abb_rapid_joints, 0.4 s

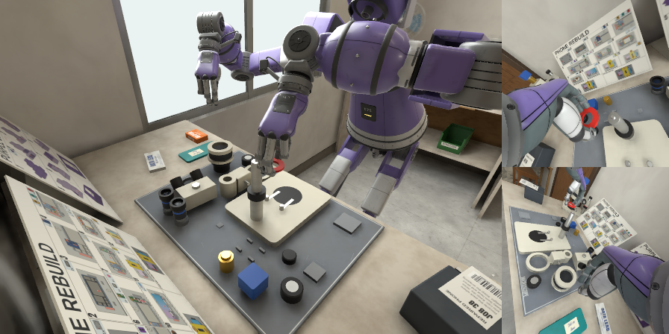R joints 62 67 2 117 91 -91 -7, 446 -310 217, 0 -1 -100, 76 65 0, 4, tips 15 37 125, 24 56 125, 6 57 125, -10 40 66. L joints 135 25 -91 100 65 -95 93, 574 50 212, 0 1 -100, -94 -34 0, 40, tips 15 -18 124, 23 -73 125, 6 -74 126, -10 -43 56. Torso joints 342. Base. Camera 932 361 514, -58 -60 -55, -72 69 -1
T_ROB_R: MoveAbsJ [62.3,67.5,1.5,116.9,90.8,-91.4,-7.2], vmax, fine, tool0;
T_ROB_R: g_MoveTo 3.9;
T_ROB_R: Set_thumb [14.7,37.3,124.6];
T_ROB_R: Set_index [23.8,55.8,125.0];
T_ROB_R: Set_middle [6.3,56.6,125.4];
T_ROB_R: Set_ring [-10.0,40.2,65.9];
T_ROB_L: MoveAbsJ [135.2,24.8,-91.4,99.7,65.1,-95.1,92.5], vmax, fine, tool0;
T_ROB_L: g_MoveTo 40.0;
T_ROB_L: Set_thumb [15.1,-18.4,124.3];
T_ROB_L: Set_index [23.3,-73.3,125.5];
T_ROB_L: Set_middle [6.0,-73.6,125.6];
T_ROB_L: Set_ring [-10.2,-42.8,56.2];
Set_torso [342.1];
Set_base [0.0,0.0,0.0];

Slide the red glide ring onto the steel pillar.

T_ROB_R: MoveAbsJ [62.4,67.5,1.5,116.9,90.8,-91.4,-7.2], vmax, fine, tool0;
T_ROB_R: g_MoveTo 4.3;
T_ROB_R: Set_thumb [14.6,37.0,123.9];
T_ROB_R: Set_index [23.8,56.0,125.1];
T_ROB_R: Set_middle [6.3,56.7,124.9];
T_ROB_R: Set_ring [-10.0,40.2,66.0];
T_ROB_L: MoveAbsJ [135.6,18.3,-91.3,96.4,65.8,-93.5,91.7], vmax, fine, tool0;
T_ROB_L: g_MoveTo 24.4;
T_ROB_L: Set_thumb [16.1,-27.1,123.1];
T_ROB_L: Set_index [22.7,-68.4,124.7];
T_ROB_L: Set_middle [6.0,-69.7,124.6];
T_ROB_L: Set_ring [-10.2,-41.9,56.7];
Set_base [0.0,-0.1,0.0];
